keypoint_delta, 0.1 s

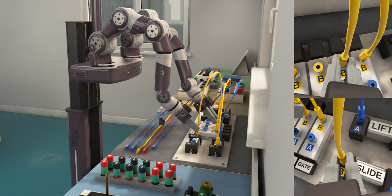R 220 471 1388, 69 71 15, 20 0 -98, 12. L 335 472 1502, 54 70 -46, -65 0 -76, 12. Base. Camera 559, 0 23 97, 100 0 0

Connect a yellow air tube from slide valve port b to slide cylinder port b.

R501508500499503488495503511 L499509499507501511491501493 B500500500
